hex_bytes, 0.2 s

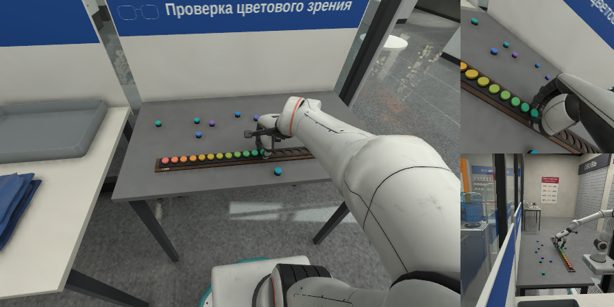R 122 528 502, 0 100 4, -10 -4 99, 18, tips 21 46 177, 34 85 178, 8 84 178, -14 60 79, -31 59 72. Base. Camera 564, 0 73 68, 100 0 0

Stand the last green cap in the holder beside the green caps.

8028057F680180081AD767FD7DA80480281E80280081C802800800800800800800800800800
